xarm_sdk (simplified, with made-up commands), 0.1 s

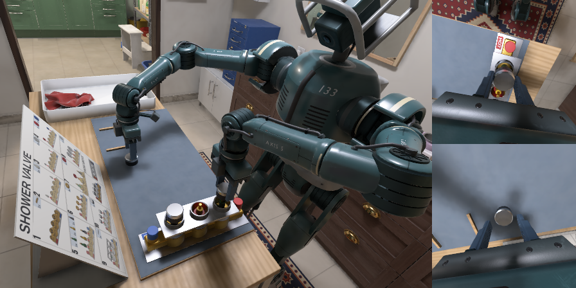R 544 -295 66, 0 0 -100, 6 100 0, 55. L 403 56 148, -1 0 -100, 6 100 0, 42. Base. Camera 738 408 649, -50 -63 -59, -83 54 13
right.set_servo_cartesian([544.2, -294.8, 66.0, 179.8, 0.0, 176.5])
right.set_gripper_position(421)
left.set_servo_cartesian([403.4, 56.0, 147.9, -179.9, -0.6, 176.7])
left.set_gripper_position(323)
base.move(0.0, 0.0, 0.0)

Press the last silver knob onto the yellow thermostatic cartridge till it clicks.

right.set_servo_cartesian([544.1, -294.9, 66.1, 179.8, 0.0, 176.5])
left.set_servo_cartesian([403.4, 56.0, 147.9, -179.9, -0.5, 176.7])
left.set_gripper_position(244)
